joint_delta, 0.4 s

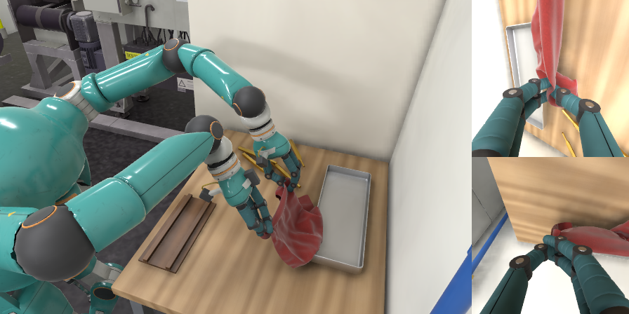R joints 135 57 -88 95 -99 85 160, 628 -130 1031, 51 -17 -84, 8 99 -14, 0, tips 0 7 141, 12 -3 146, -12 -5 144. L joints 137 47 -99 74 -80 62 -141, 688 46 1002, 46 -14 -88, -84 27 -48, 0, tips 0 6 145, 12 -4 147, -12 -4 147. Torso joints 385. Base. Camera 606 -624 1583, -6 80 -60, 100 8 1

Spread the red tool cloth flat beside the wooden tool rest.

R477529511562537506527500t500512492i500484490m500488493 L494491502518527538512501t500476486i500519490m500519490 B500500500
